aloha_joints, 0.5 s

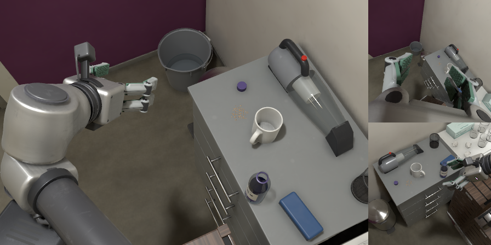R joints -112 4 99 -46 65 -97, 261 483 493, 51 48 -71, 70 -71 3, 86. Camera 226 86 1097, 15 42 -90, 91 -40 -4
[-1.952, 0.075, 1.736, -0.810, 1.139, -1.701, 0.77]

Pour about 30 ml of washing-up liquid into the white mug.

[-1.856, 0.141, 1.817, -0.869, 1.172, -1.338, 0.77]
